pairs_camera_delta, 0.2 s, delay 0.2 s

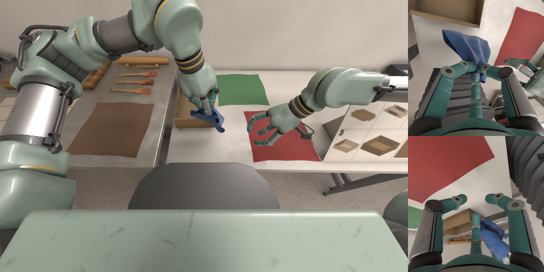R 192 -7 495, -42 43 80, -81 23 -55, 40, tips 0 -28 147, 25 14 147, -24 14 147. L 12 -88 429, 26 46 85, 71 -69 16, 3, tips 0 10 146, 9 -2 145, -7 -5 147. Base. Head 0 57. Camera 1312, 0 -54 -84

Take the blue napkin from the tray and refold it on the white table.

R: position x=-5 y=-23 z=-16 rotation rx=+1.7 ry=-4.5 rz=+4.4 grip=+5 thumb thumb_x=+0 thumb_y=-3 thumb_z=+0 index index_x=+2 index_y=+1 index_z=+0 middle middle_x=-3 middle_y=+1 middle_z=+0 | L: position x=+1 y=-5 z=-1 rotation rx=-4.4 ry=-1.7 rz=-10.4 grip=-3 thumb thumb_x=+0 thumb_y=-12 thumb_z=-6 index index_x=-15 index_y=+6 index_z=-8 middle middle_x=+17 middle_y=+11 middle_z=-12 | base forward=+0 left=+0 turn_left=+0.0
